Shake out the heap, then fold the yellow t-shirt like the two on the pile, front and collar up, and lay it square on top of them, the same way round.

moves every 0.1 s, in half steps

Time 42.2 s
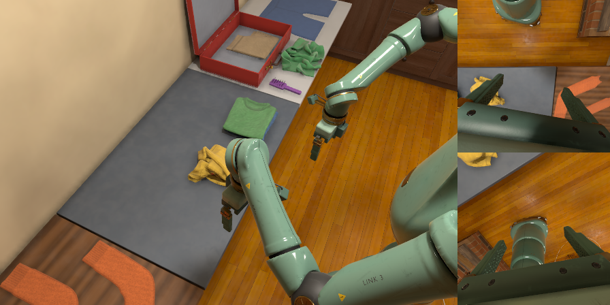C551 R579710428501600500565499576110e634618455 L511691358501600500436500423110e540652294

hold
hold
B502500501
B505499502
B508499503
B510499504
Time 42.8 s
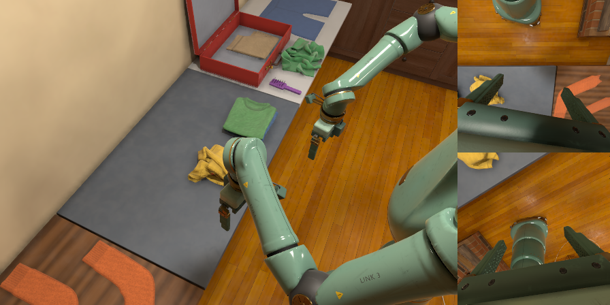C551 R576710429501600500564499577110e632618456 L509691359501600500437500423110e539652295

B513499506
B515499507
R500500500 L500500500 B517499507
B519498508
B521498509
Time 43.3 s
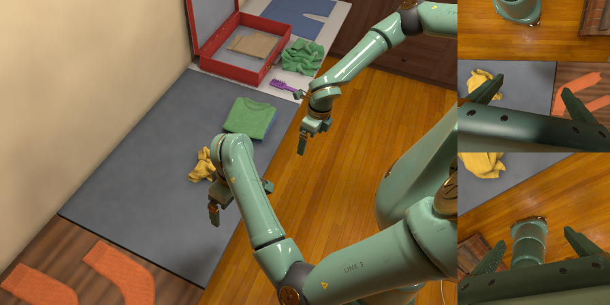C551 R568710434501600501562499579110e623618462 L503691362501600500439500421110e534652298

B523498510
B524498510
B526497511
B528497512
B529498513
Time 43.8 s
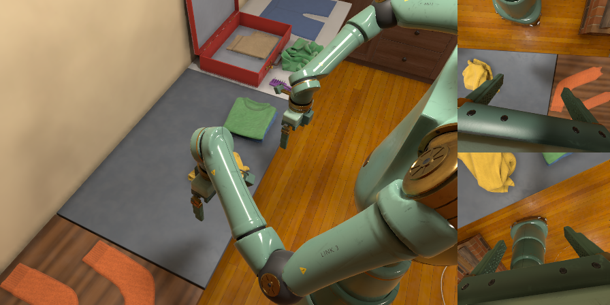C551 R554710441501600500559499581110e609618471 L492691366501600500442500419110e526652304

B529498513
B530497513
B531497513
B531497513
B531497513
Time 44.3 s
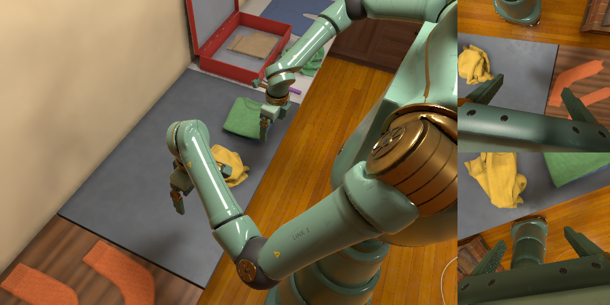C551 R538710449501600500555499584110e591618481 L479691371501600500446500416110e517652310

B532497513
B531498513
B530498513
B529497513
B528497512
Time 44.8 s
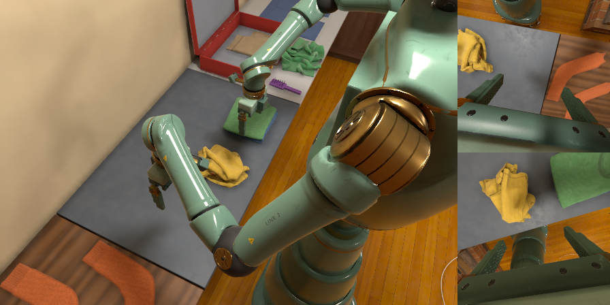C551 R521710455501600501551499586110e573618490 L466691375501600500450500413110e506652316

B527498511
B525498511
B524498510
B522498509
B520498509
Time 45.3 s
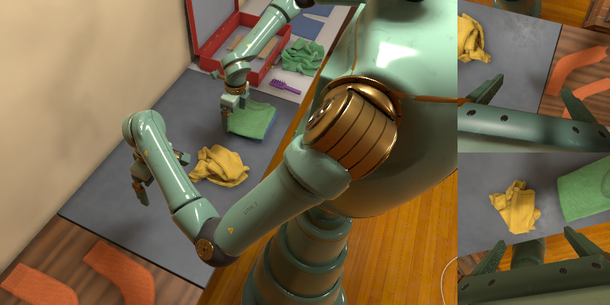C551 R507710460501600501547499588110e557618497 L456691378501600500453500412110e498652320

B518498508
B516498507
B515499506
B512499505
B509499504
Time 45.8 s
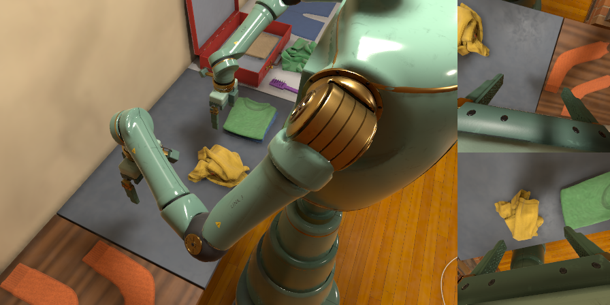C551 R499710463501600501545499589110e548618501 L449691379501600500455500410110e492652323

B506499503
B504500501
hold
hold
hold
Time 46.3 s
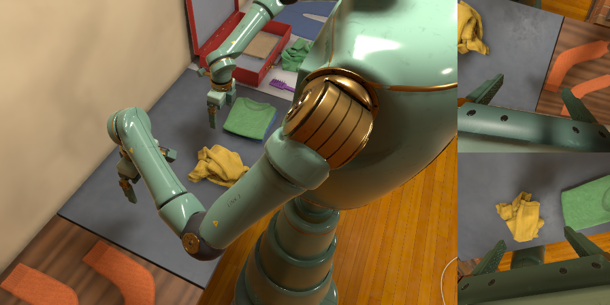C551 R498710463501600501545499589110e545618502 L448691379501600500456500410110e491652323

hold
hold
R500508500e496504500 L500508500e486494486
R500520500e494512500 L500520500e474494476
R500534500e491524499 L501534497e471504472
R502544499e491532499 L502546499e474512476
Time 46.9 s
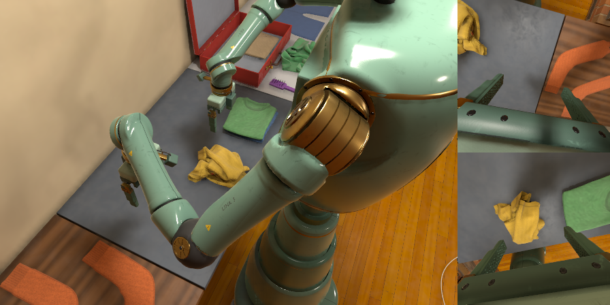C551 R498716463501600501545499589110e544621502 L448697379501600499456500410110e487652320

R502552499e490538497 L502552499e478516480
R500546500e493538498 L500546500e482520485
R500542500e494536500 L500542500e483524489
R502540499e494536502 L502540499e484526491
R502540499e494536502 L503540501e486526492
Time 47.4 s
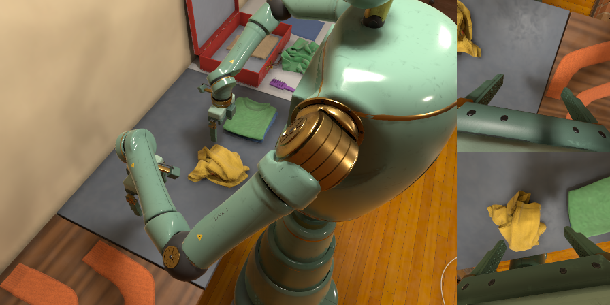C551 R498728463500600501545499589110e542631502 L448709379501600499456500410110e482657316

R502540499e494536500 L502540499e486526492
R499538498e494536500 L500538500e487526494
R500538500e494536502 L500538500e487526494
R500538500e494536502 L500538500e487526494
R500538500e492534503 L500536500e485524495
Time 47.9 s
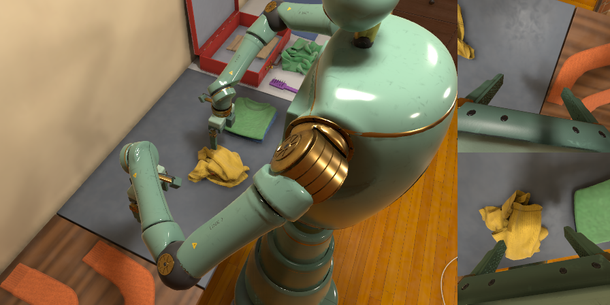C551 R498739463500600501545499589110e541640502 L448720379500600500456500410110e479664314

R502540499e492536503 L502540499e485524493
R502534499e493532505 L502534499e482520492
R500524500e492524507 L502524499e480516492
Re493508505 L500510500e483502494
hold
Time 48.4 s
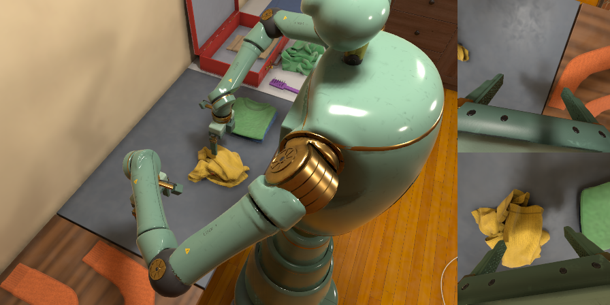C551 R497745463500600501545499589110e539647503 L448726379500600500456500410110e474669312

hold
hold
hold
R510492511 L512504527500516500497
R519484523 L523506556500530500494
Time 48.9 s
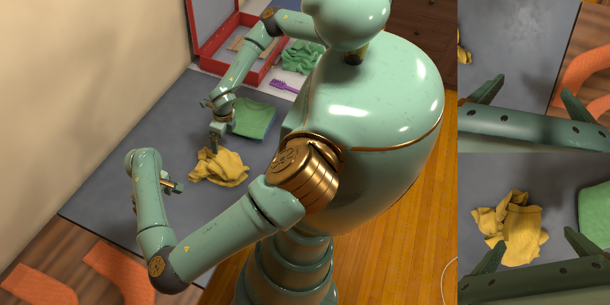C551 R499744464500600501545499589110e539646504 L450727383501600500449500414104e474669313

R524478530 L529506568500536500500
R524478530 L529508566500536500497
R522478526 L525510561500534500500
R520478527 L524512559500534500497
R522478526 L523512557502536499500
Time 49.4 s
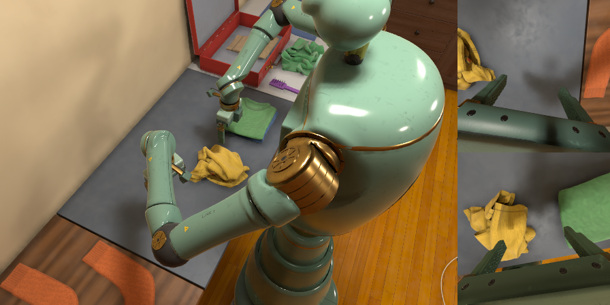C551 R505738472500600501545499589110e546641511 L457730400501600499424500435098e473673329

R523478528 L525512557503536501496
R523478528 L524512553501534502500
R522478526 L521514550500534500497
R522480526 L520516548500536500500
R523478528 L520518548503536501497
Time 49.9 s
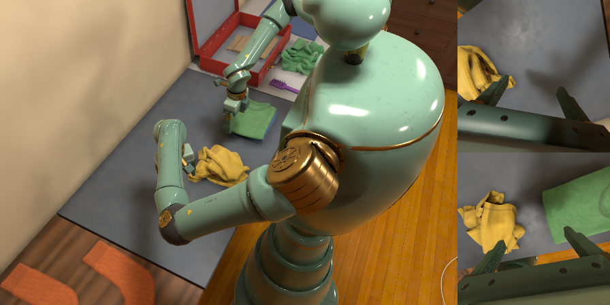C551 R510732479500600500545500589110e554636516 L462734414501600499407500463088e475676342

R522478526500498500500 L520518544503534501500
R522478526 L519518540500534500497
R523478528 L516518539500536500500
R523478528 L516518537501536502497
R520478527 L515520535503534501500
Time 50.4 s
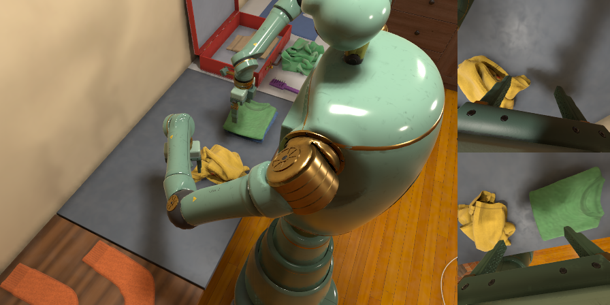C551 R516727486500600500544500590110e564631520 L467739424500600499400500495082e478677352

R522478526 L514520531502534499497
R522478526 L513520529500536500500
R522480526 L512520527501536502497
R523480528e541496508 L512522526501534502500
R520480525e546500509 L510522522502534499497
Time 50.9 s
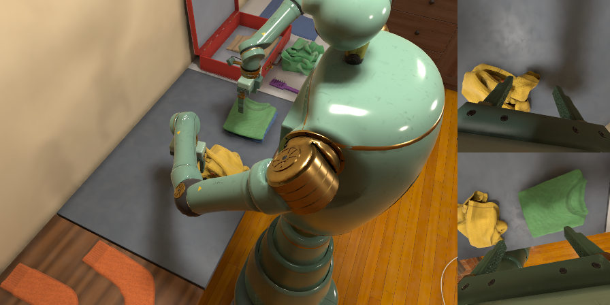C551 R522721493500600500544500590110e574627523 L470745432500600499404501527073e481678361

R512486515 L509520518502534499500
L508522516501534502500
L507524514501520502500
L507526512
R502500499 L508528510
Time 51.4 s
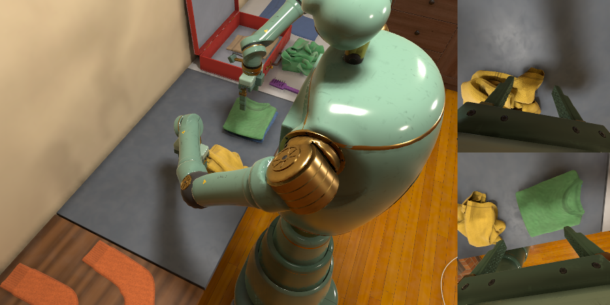C551 R523720495500600500544500590110e578627524 L472752436500600500410500544073e485678367

L507530508500500500500
L505532507
L502530506
L501518504
hold
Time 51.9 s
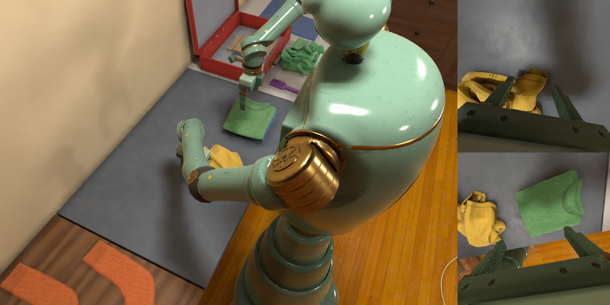C551 R523720495500600500544500590110e578627524 L473758437501600500410501544073e489679371

hold
hold
L502512499
L503522501
L503526501
L501526502
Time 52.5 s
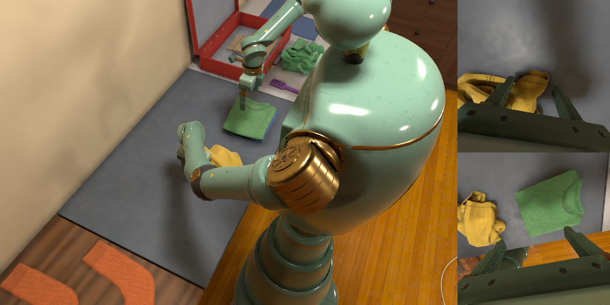C551 R523720495500600500544500590110e578627524 L473762437500600500410501544073e490679373

L503524501
L502522499
L503518501
L501516502
L501510502
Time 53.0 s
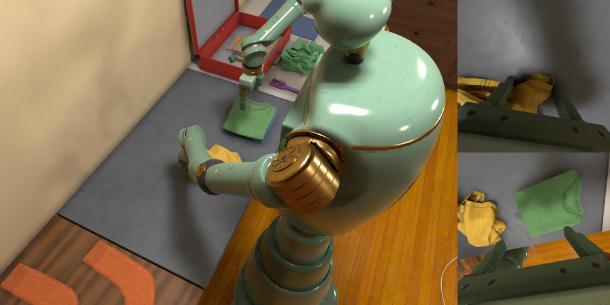C551 R523720494500600500544500590110e578627524 L473767438501600500410501544073e494679377

L502512499
L500512500501500502487
hold
hold
hold
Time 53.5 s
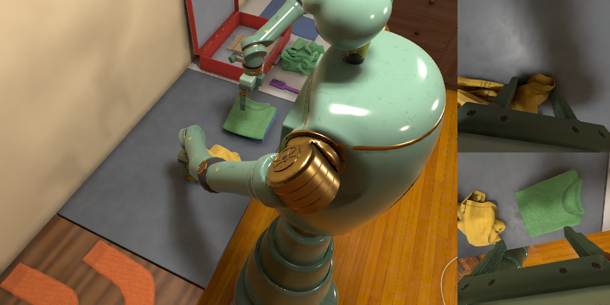C551 R523720494500600500544500590110e577627524 L473767438500600500411500545060e494679378

L503510497502500499490
hold
L503510497500500500497
hold
L501510497500498500490
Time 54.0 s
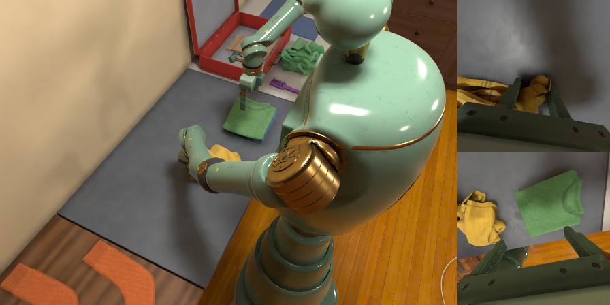C551 R523720494500600500544500590110e578627524 L473767438500600500411500545047e494679378

hold
L498500501500500500500
hold
hold
hold
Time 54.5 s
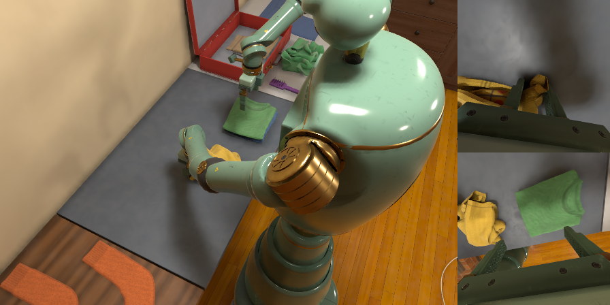C551 R523720495500600500544500590110e578627524 L473767438500600499411500545037e494679378

hold
L502500499500500500490
L502500499500500500490
L500500500500500500497
L500500500
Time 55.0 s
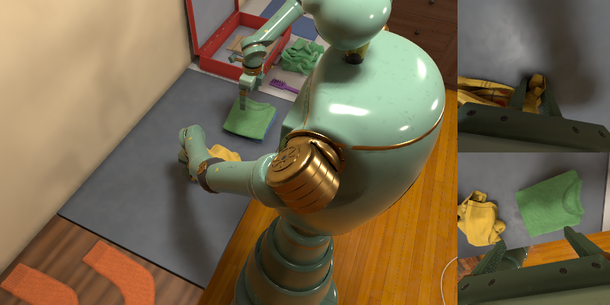C551 R523720495500600500544500590110e578627524 L473767438500600499411501545023e494679378

hold
hold
L500500500500500500490
hold
L500500500500500500497
